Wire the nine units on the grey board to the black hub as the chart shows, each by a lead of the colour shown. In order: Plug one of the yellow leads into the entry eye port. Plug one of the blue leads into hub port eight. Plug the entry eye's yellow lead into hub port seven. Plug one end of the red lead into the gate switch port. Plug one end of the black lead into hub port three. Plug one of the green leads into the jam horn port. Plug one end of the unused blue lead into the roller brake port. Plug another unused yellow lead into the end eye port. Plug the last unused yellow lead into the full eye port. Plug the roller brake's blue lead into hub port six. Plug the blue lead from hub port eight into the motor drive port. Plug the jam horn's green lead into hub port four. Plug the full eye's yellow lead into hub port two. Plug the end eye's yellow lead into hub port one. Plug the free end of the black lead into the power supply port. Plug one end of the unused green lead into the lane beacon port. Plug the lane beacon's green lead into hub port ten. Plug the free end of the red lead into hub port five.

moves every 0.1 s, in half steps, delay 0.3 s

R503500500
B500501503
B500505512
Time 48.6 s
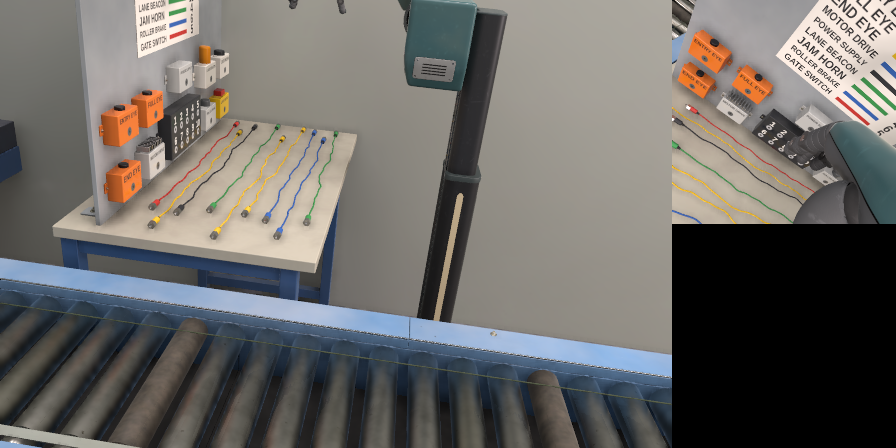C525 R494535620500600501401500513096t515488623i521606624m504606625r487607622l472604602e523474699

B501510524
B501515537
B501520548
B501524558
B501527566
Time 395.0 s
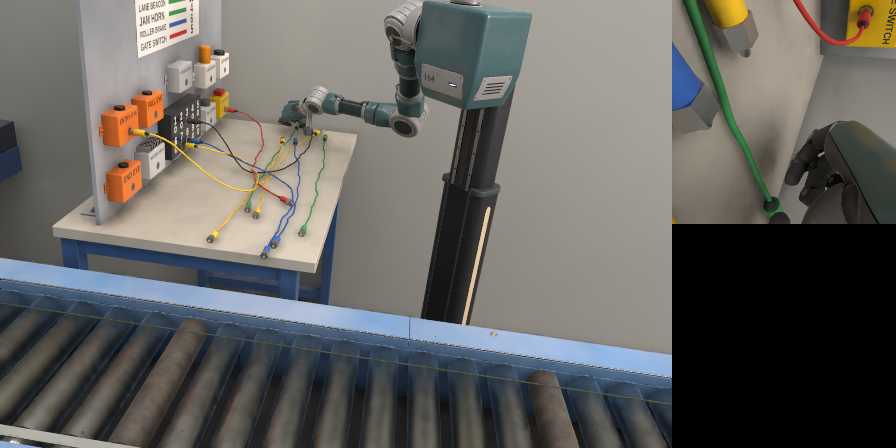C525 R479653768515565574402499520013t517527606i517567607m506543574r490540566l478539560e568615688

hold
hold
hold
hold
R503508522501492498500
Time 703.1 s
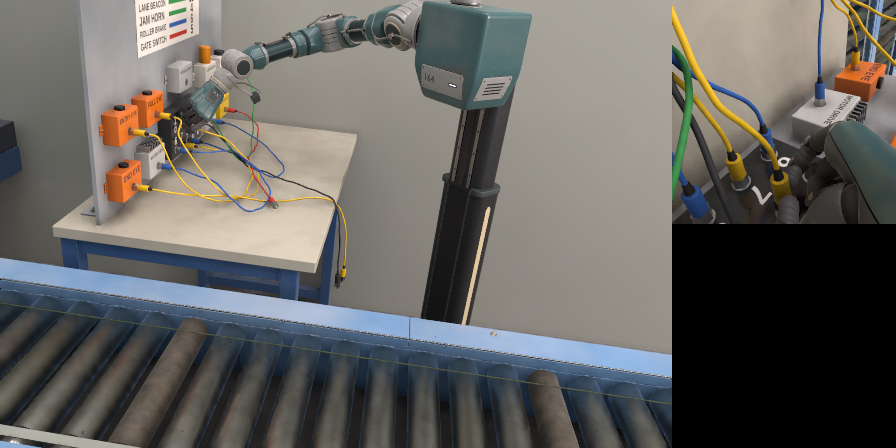C525 R408626656428566523498531405000t516540603i518563609m506545563r490543556l478542551e506563711

R504498495t500499500i500503500
R508496496t500499500i499503500
R512488494t500499500i499501500
R516476492t500499499
R518462489t500497500m500500502r500499501l500499501
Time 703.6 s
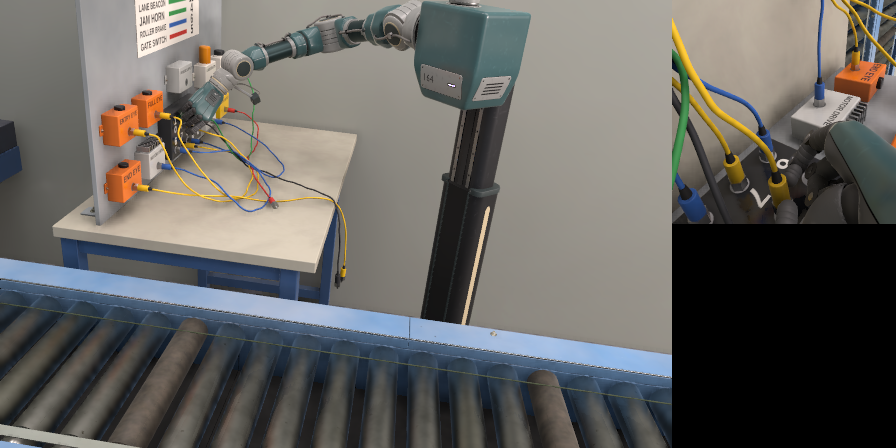C525 R408626655428566523498531405004t515536603i518566609m506545563r490543556l478542551e507564711

R520454487t501496502i500499499m500499506r500499502
R514468491t502496503i500498499m500498507r500498506l501498505
Rt502497503m500499507r500499504l500499504
R503498500t501498502m500500505r500497504l501499506
Rm500501504r500498503
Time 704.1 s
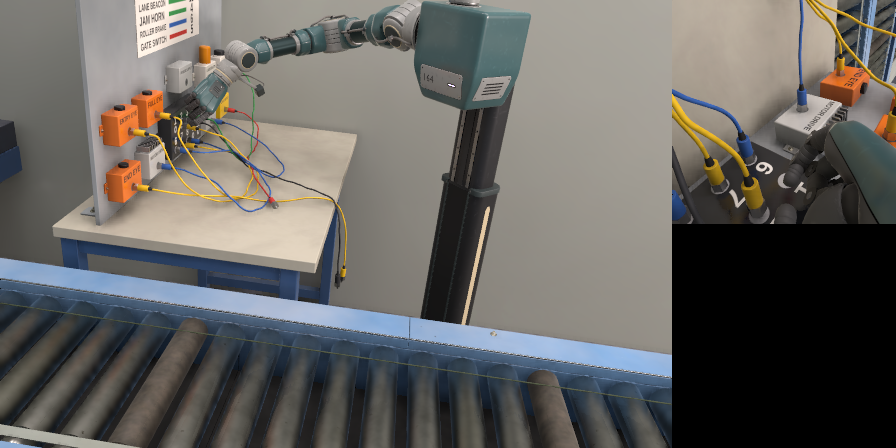C525 R412618653428566523498530405007t516532604i518565608m506544568r490542558l478541553e509564713

Rm500500502r500499503l501499503
Rr500500502
R504510501500506500500t500499500i500501500m500500501r500500502l500500501
R506532502500516500500r500501502l500500501e491494496
R503542502500518500500t500499500e488496493
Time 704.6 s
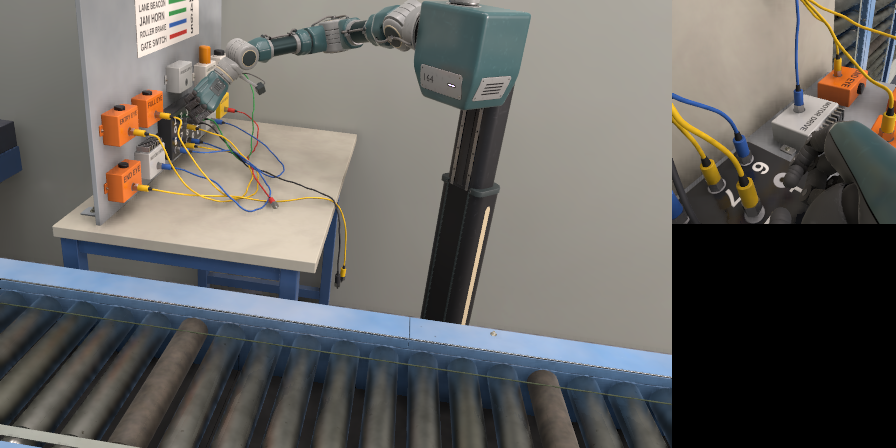C525 R412618653428566523498531405009t517530606i518564608m506543574r490539564l479539559e509564713

R496536505
R495524506
R496514505
R500506503
R502502501
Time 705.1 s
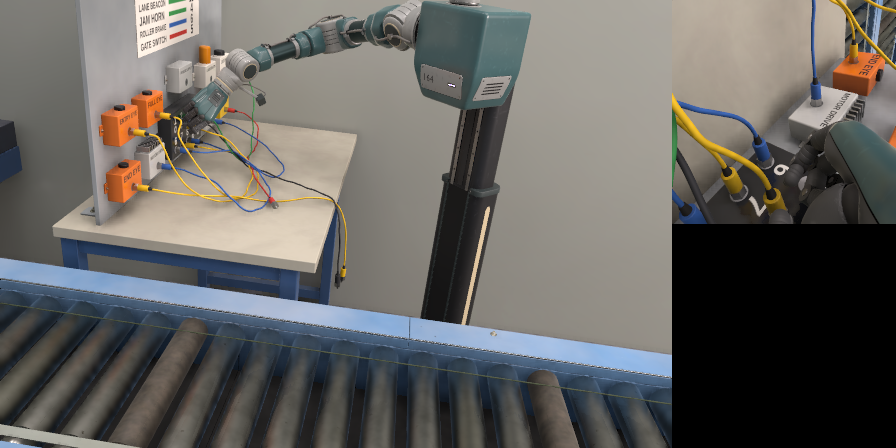C525 R411626654431566530489531405010t517529606i518565608m506543574r490540566l479539560e507564711

hold
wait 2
Rt500505500i500495500
R504496498
Ri500494499
Rt500497500i501494500
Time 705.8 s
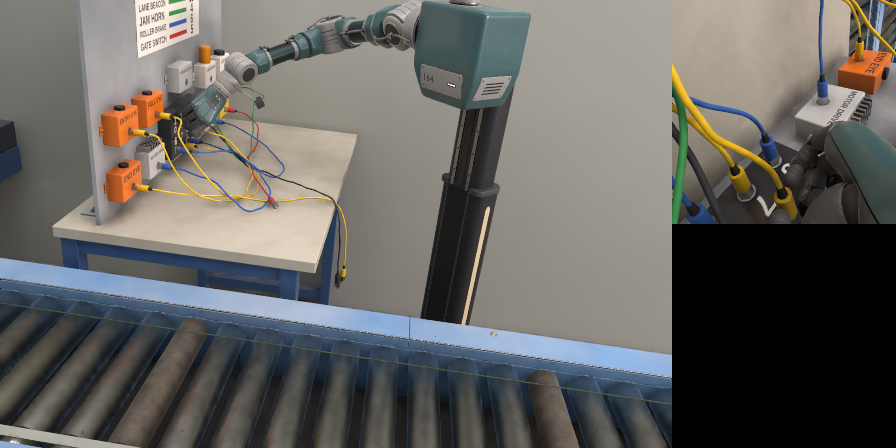C525 R410627655431566529489531405010t517529606i518565608m506543574r490540566l479539560e507564711

hold
Rt501510495i502490494m500500499r500500499l500500499
Rt503523487i504481485m500500497r500500497l500500497
Rt504531479i506476477l501500497
Rt504530479m500500497r500500497
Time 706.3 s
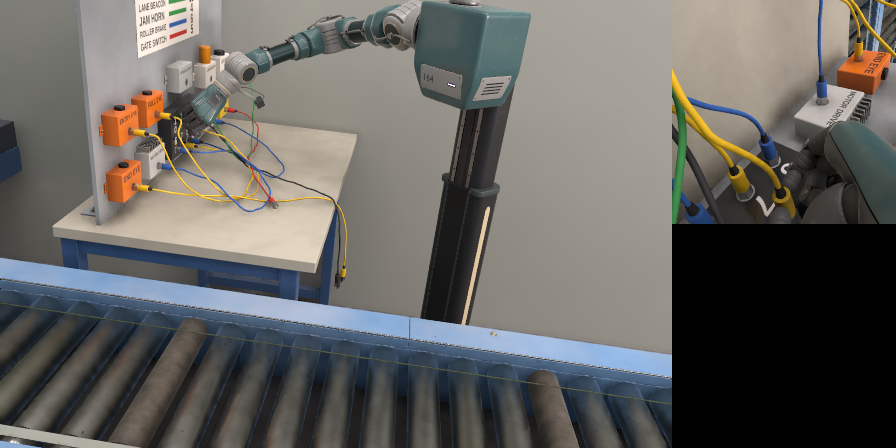C525 R410627655431566529489531405006t517530607i519557609m506543574r490540566l479539560e507564711

Rt504532476i507472476m500500497r500500497l501501497
Rm500500497
Rm500500497r500500497
Rm500500497r500500497l500500498
hold
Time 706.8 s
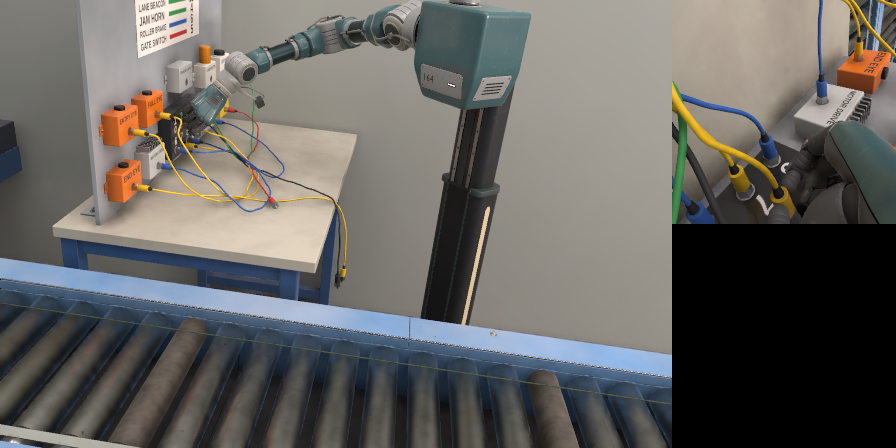C525 R410627655431566530489531405003t519533608i519558608m506544570r491540561l479540555e507564711

Rt503530474m500500497r499501498l500500498
hold
hold
R503496500m500501498r500501499l500501499
R502494501
R500494500
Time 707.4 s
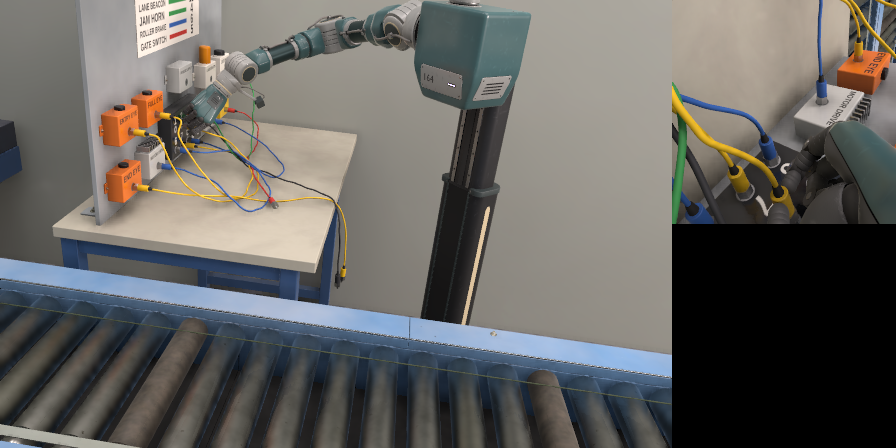C525 R410627655431566529489531405002t519534608i518558608m506544565r490541558l479540552e507564711

Rr500501499l500501499
R496494502
R496494505
R496494502
R497498500
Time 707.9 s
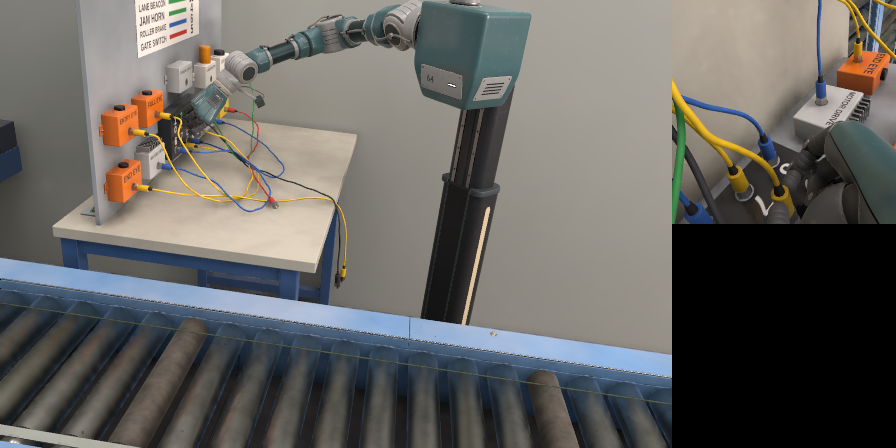C525 R410627655431566529489531405003t519534608i518559608m506545563r490542556l478542551e507564711

hold
Rt500528476i508469474r500501500
hold
hold
R498494503
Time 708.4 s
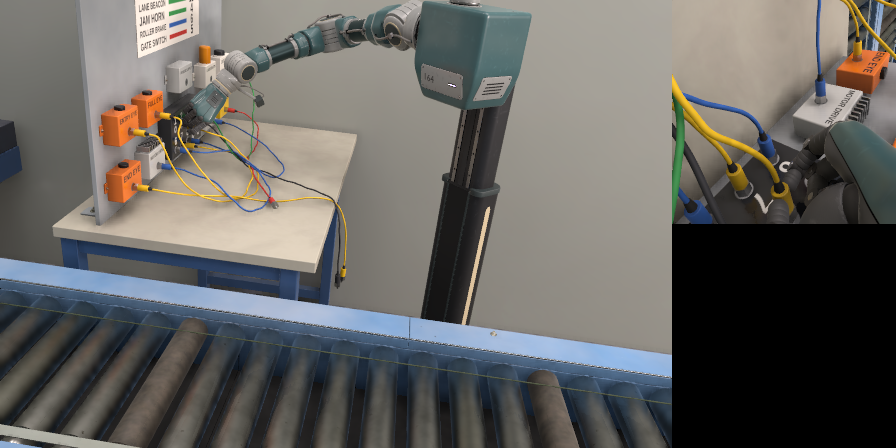C525 R410626655431566529489531405002t521535607i518560609m506545563r490542556l478542551e507563711

R498490503
R496492502
R494494501
R495496504
R494494505
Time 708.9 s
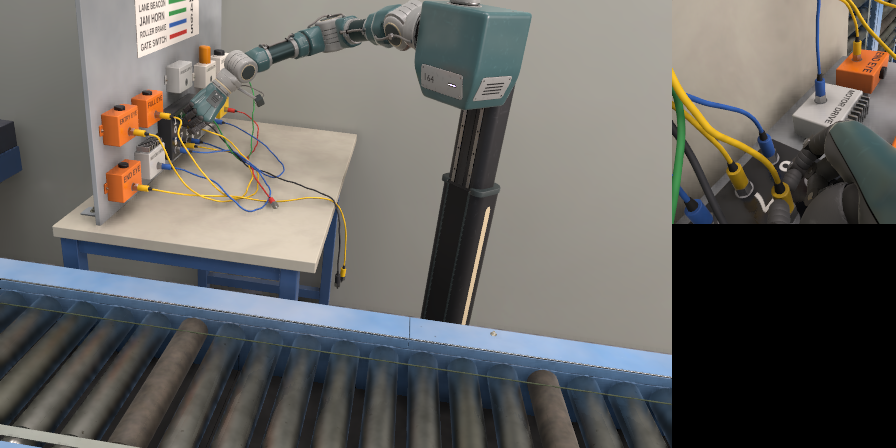C525 R410626655431566529489530405002t520536607i518560609m506545563r490543556l478542551e507563711

hold
R493496502
Rt500527477
R492496504
hold
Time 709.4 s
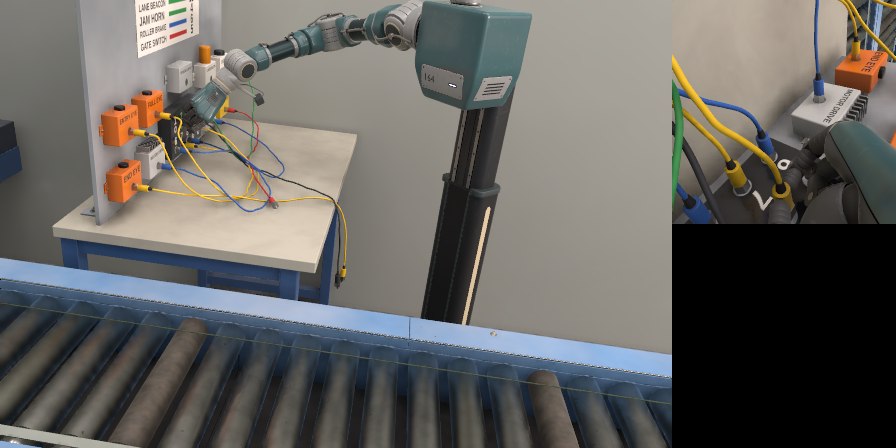C525 R410626655431566529489531405002t520536606i518560609m506545563r490543556l478542551e506562711

hold
hold
hold
Rt502526479i508468473
hold
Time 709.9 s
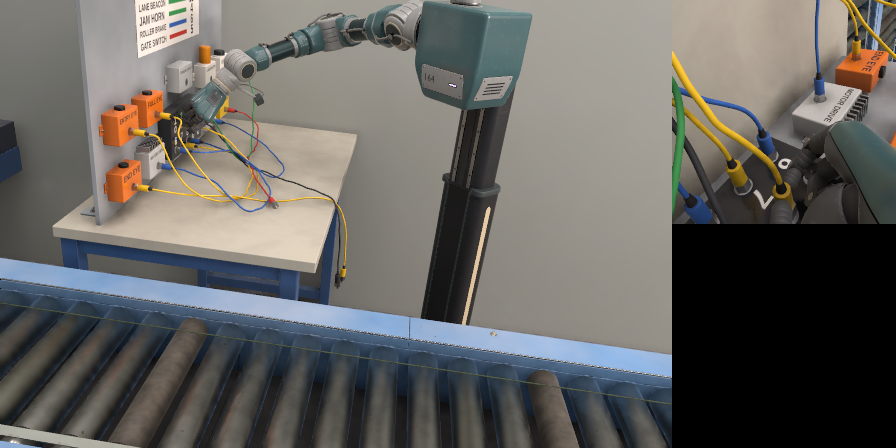C525 R410626656431566529489531405002t518536606i518561609m506545563r490543556l478542551e506562711

R492494501
hold
R489494504
R488494506
hold
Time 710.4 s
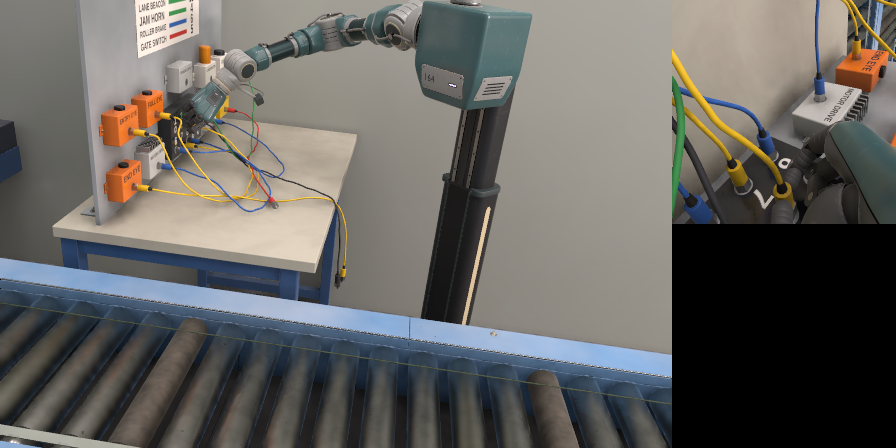C525 R410626656431566529489531405002t518536605i518561609m506545563r490543556l478542551e506562711

R489494502
R492498501
hold
hold
R497498498t501514492i504481489
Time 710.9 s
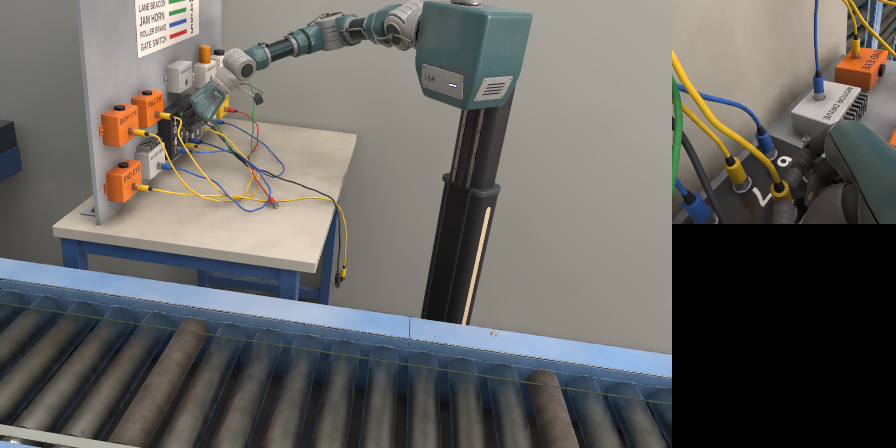C525 R409625656431566529489530405002t517537605i518561608m506545563r490543556l478542551e506562711

R501498496t501500500i500499500
R501500496t500499500i500501500
Rt500499500i500503500
R504498498t500498500i500504500
R510494497t500497500i500504500
R513486493t500496500i500502500m500500502r500499501l500499501
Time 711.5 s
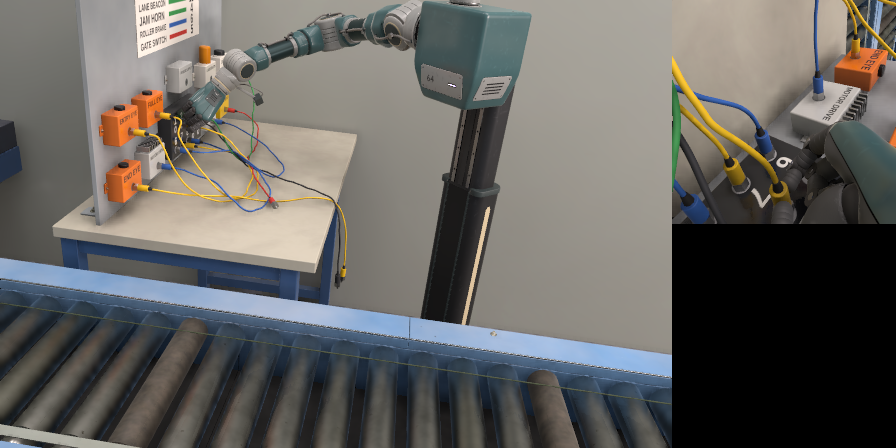C525 R409626655431566529489530405003t517535605i518561608m506545563r490543556l478542551e506562711

R516476489m500499506r500497503
R518462486t500498501i500499500r500498506l501498505
R519458485m500500506l501499504
R514468488m500500506r500500503l501499506
Rr500500502
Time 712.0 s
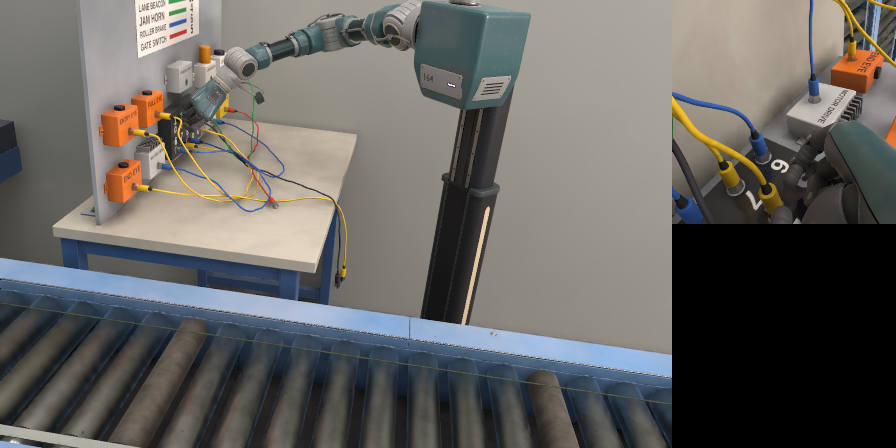C525 R411622654431566529489531405009t517531605i518565608m506544567r490541558l478541552e508563712

Rr500500502l500499504
Rm500500501r500500502l500500502
R502502501t500499500i499501499r500500502l500500501
R501520506r500500502
R499540512
